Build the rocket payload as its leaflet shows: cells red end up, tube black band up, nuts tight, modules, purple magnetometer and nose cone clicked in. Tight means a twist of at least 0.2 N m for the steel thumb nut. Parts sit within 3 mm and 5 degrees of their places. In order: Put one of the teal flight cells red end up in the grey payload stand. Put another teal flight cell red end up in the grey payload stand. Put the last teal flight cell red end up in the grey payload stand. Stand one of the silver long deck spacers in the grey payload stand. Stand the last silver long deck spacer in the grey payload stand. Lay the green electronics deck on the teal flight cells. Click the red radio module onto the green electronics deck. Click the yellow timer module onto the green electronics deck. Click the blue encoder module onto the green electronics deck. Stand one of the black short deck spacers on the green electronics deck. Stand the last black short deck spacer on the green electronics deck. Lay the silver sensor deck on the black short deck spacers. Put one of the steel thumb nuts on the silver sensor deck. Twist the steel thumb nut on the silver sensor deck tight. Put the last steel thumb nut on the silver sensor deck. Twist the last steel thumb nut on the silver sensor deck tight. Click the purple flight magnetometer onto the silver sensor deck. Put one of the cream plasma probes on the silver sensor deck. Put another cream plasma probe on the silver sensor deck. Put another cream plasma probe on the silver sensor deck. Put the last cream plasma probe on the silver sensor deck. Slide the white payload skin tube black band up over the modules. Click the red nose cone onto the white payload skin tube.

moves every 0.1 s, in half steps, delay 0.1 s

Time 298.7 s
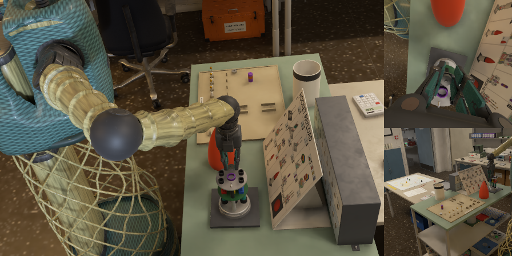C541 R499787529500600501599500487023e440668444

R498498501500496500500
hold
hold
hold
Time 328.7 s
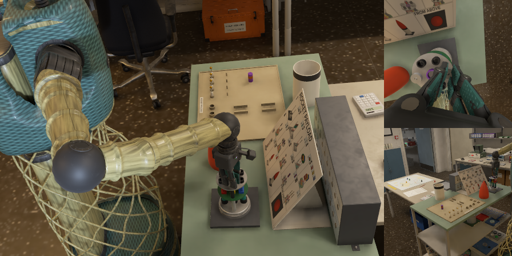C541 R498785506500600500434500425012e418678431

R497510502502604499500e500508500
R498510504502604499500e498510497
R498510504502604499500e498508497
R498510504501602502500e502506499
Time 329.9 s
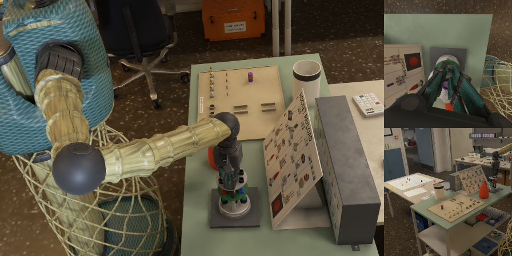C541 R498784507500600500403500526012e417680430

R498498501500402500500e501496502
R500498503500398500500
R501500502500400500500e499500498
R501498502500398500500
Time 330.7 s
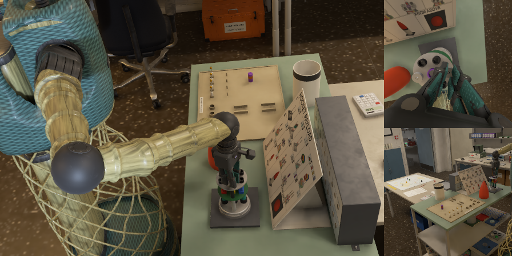C541 R498784507500600500466500406012e418678431

R500500500500400500500e500500500
R501498502500400500500
R500500503500398500500e500498500
R500500503500398500500
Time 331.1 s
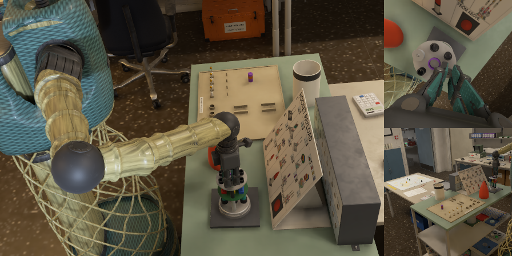C541 R498784506500600500540500408012e418678431

R498500501500398500500e499500498
R498498501500398500500
R498500501500398500500e500500500
R498498501500398500500
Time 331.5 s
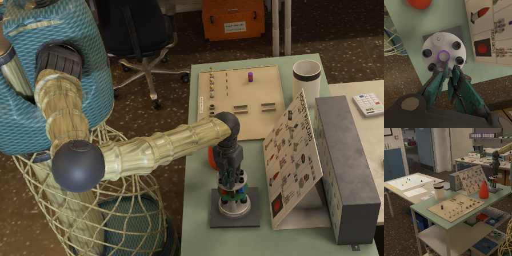C541 R498784506500600500592500461012e418677431

R498498501500398500500e500500500
R501498502500398500500
R500500500500400500500e500500500
R498500501500400500500
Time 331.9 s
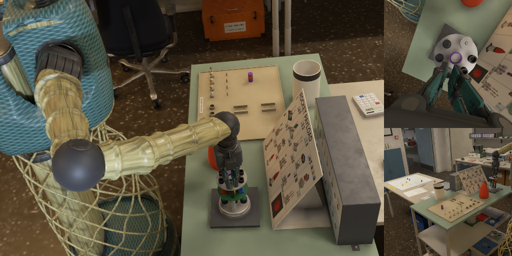C541 R498784506500600500593500536012e418677431

R498500501500398500500e499502498
R498498501500398500500
R498500501500398500500e500502500
R500498503500398500500
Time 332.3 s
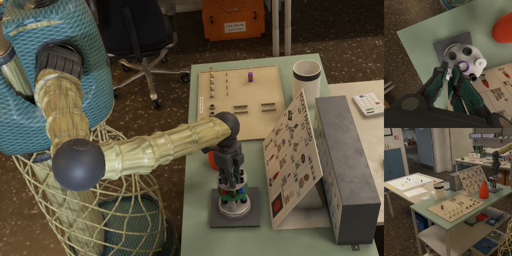C541 R498784506500600500543500590012e418677431

R498500501500398500500
R500498500500400500500e496500498
R498504501501418502500
R498512501501458502500
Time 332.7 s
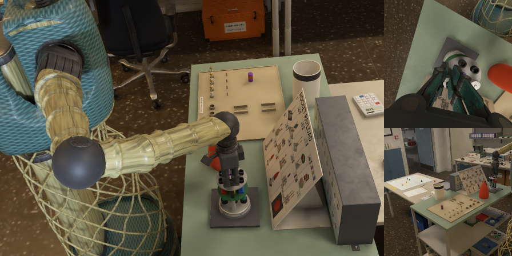C541 R498784506500600500471500596012e418676431

R501514502500508500500
R501512502500558500500e506506501
R501512502500590500500e500510497
R500512500500602500500e498508497
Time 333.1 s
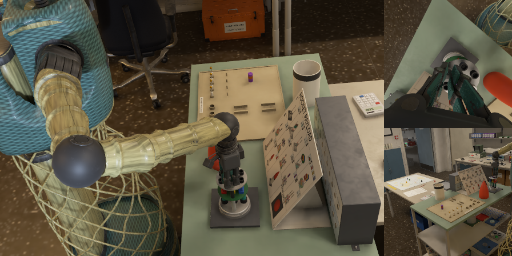C541 R498785506500600500487500599012e419676432

R500512500500604500500e503506500
R500512500500604500500e503502500
R500512500502606499500e500502500
R500512500500606500500e503506500
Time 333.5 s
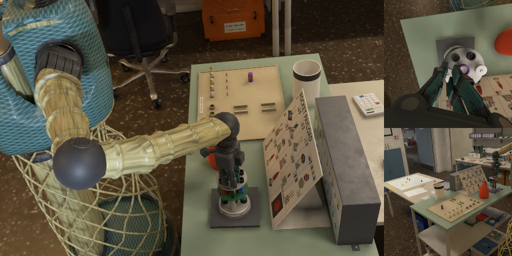C541 R498785507500600500559500581012e419677431

R500512500500604500500
R500512500500604500500
R498512501502604499500e500506500
R498512501502604499500e499510498
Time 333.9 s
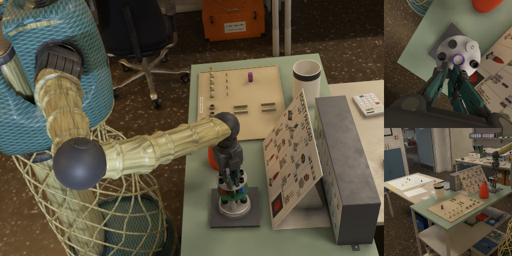C541 R498785507500600499598500518012e419677431

R498512501501604502500e502510499
R498512501501604502500
R498512501500604500500
R497512502500604500500e503506500
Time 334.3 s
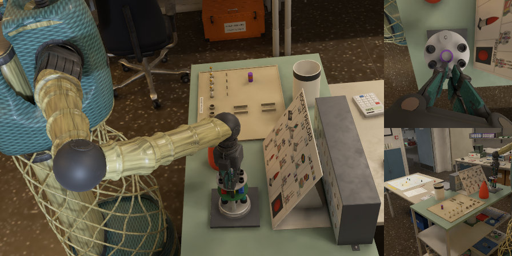C541 R498785506500600500584500445012e419677431

R497512502500604500500e502510499
R497512502500606500500e498508497
R497512502500606500500e499506498
R497512502500604500500e503506500
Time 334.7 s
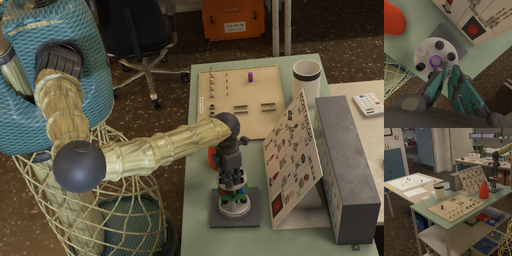C541 R498785506500600500523500403012e418679431

R497512502500604500500e502504499
R497512502502604499500
R497512502502604499500
R497512502501604502500e503504500
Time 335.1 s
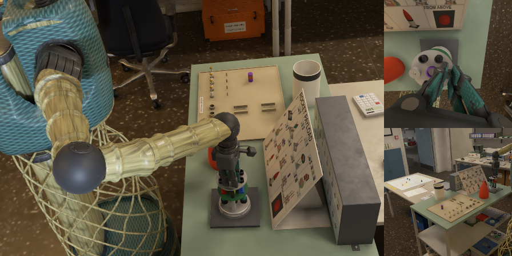C541 R498785506501600499450500414012e418679431

R497512502501604502500e503508500
R497512502502604499500e500508500
R497512502502606499500e499506498
R497512502503606500500e500508500
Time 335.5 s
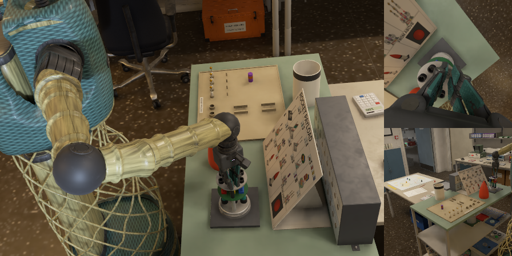C541 R498785506501600499404500472012e418680430

R498512504501602502500e503508500
R498512504500570500500e503506500
Re503502500
hold
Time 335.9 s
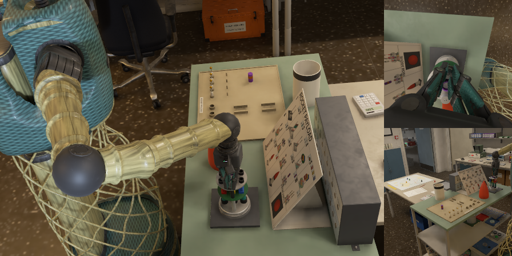C541 R498785506500600499405500530012e418681430

R498512504
hold
R498504504
R498496504
R500494503500468500500
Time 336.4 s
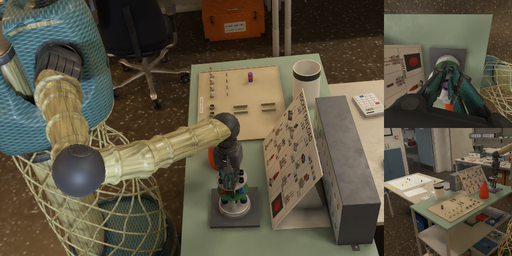C541 R498785506500600500405500531012e417681430

R498494501500426500500
R498498501500404500500e500500500
R500498503500400500500
R501500502501398502500
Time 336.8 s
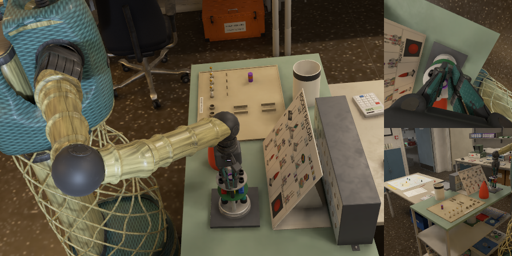C541 R498784507500600500403500477012e417680430

R501500502501398502500e500500500
R500500500500398500500
R498498501500398500500
R500498503500400500500
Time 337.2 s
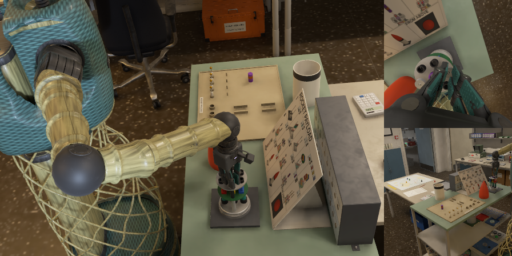C541 R498784506500600500445500416012e418679430

R500500503500398500500e499502498
R500500503500398500500
R500500500500400500500
R500500500500398500500e500498500
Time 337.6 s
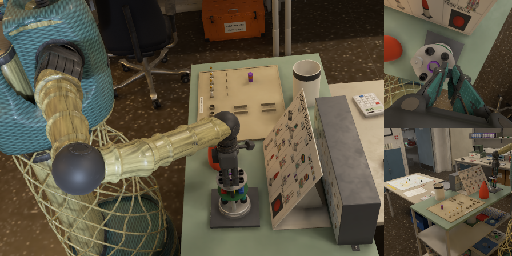C541 R498784507500600500518500402012e418679431

R500500503500398500500
R498500501500398500500e501500502
R500498500500398500500
R498498501500398500500e496502498
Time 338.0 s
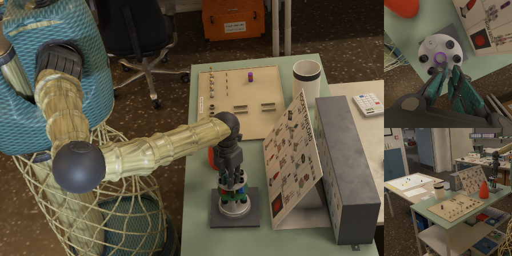C541 R498784507500600500581500441012e418678431

R500498503500400500500
R498500501500400500500e500500500
R500498500500398500500
R498500501500398500500e500500500
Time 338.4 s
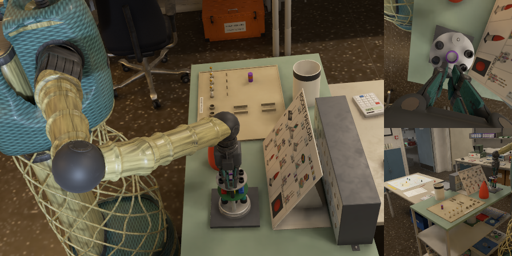C541 R498784507500600500599500513012e418678431

R498500501500398500500
R498500501500398500500e500500500
R500498500500398500500e500500500
R498498501500400500500e501500502
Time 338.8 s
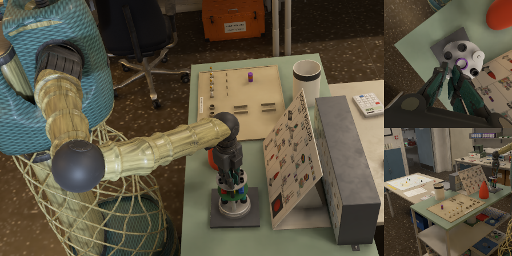C541 R498784507500600500562500578012e418678431

R498500501500398500500e501500502
R498500501500398500500
R500498500500398500500e501498502
R501500502500412500500
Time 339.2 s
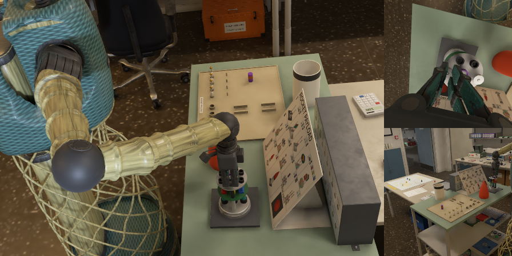C541 R498784506500600500491500600012e418677431

R500510503500450500500
R500514503500496500500e507504502
R498512501500548500500e503508500
R498512501500586500500e503506500
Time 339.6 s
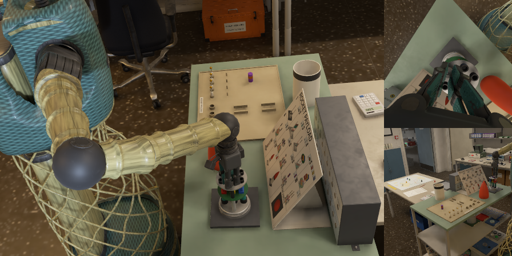C541 R498785506500600500468500595012e419677431

R498512501500602500500e503504500
R498512501501604502500e503504500
R498512501501604502500e503504500
R498512501500604500500e503504500
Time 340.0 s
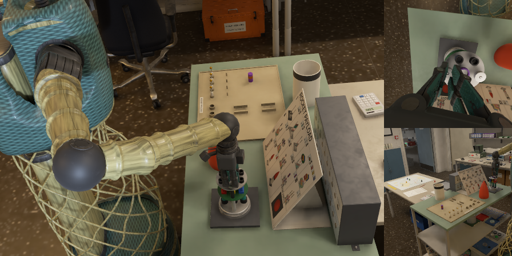C541 R498785506500600500539500592012e419678431

R498512501500604500500e503504500
R498512501500604500500e503504500
R498512501500604500500e503506500
R498512504500604500500e502506499
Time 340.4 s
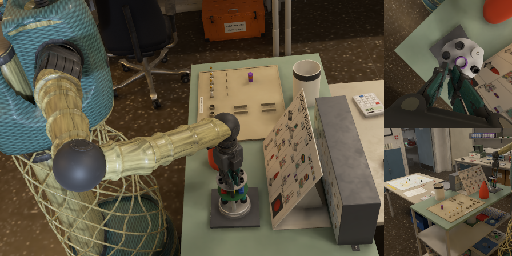C541 R498785506500600499595500531012e419678431

R498512504502604499500
R498512504502604499500
R498512504501604502500
R498512504501606502500e503506500
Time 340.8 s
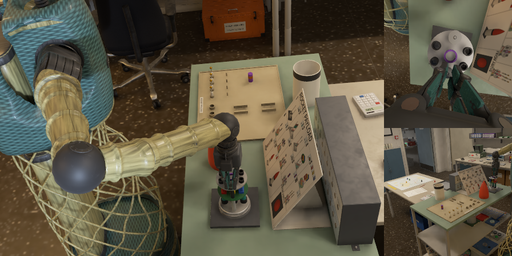C541 R498785506501600499594499466012e419678431

R498512504502604499500e499512498
R500512503502604499500e498508497
R500512503502604499500e504504502
R498512504501604502500e503504500
